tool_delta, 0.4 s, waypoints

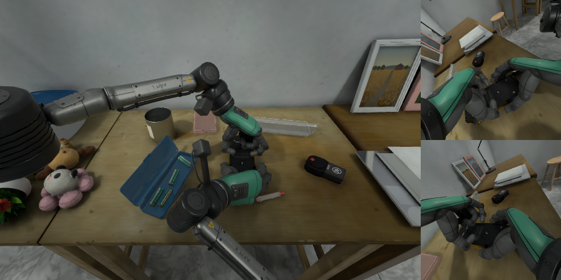R 75 377 315, 8 51 86, 100 0 -9, 74, tips 15 2 124, 21 91 126, 4 91 126, -13 91 122, -27 90 109. L 76 362 337, -2 99 -17, -99 1 14, 22, tips 16 -21 107, 16 -73 108, 6 -43 74, -10 -40 66, -21 -39 60. Base. Head 5 25. Camera 416, -2 67 74, 100 2 0

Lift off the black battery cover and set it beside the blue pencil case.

R499500500500501500499t500500500i500500500m500500500r500500500l499503499 L500500500500500500499t500500501i500500500m500500500l500500499 B500500500 E499500
